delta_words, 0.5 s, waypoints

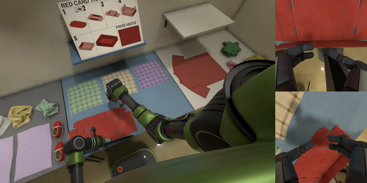R -136 870 403, 25 96 -16, 83 -29 -47, 34, tips 0 -26 129, 12 25 131, -12 25 130. L -226 856 132, -5 99 14, 97 2 23, 33, tips 0 26 129, 12 -25 131, -12 -25 131. Base. Camera 939, 0 86 50, 100 0 0

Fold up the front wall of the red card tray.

R left 2 down 7 away 39 tipnear 3 cw 8 tipright 6 open 1t500500500i500500500m500500500 L right 9 tipaway 5 cw 23 tipleft 8 open 1t500500500i500500500m500500500
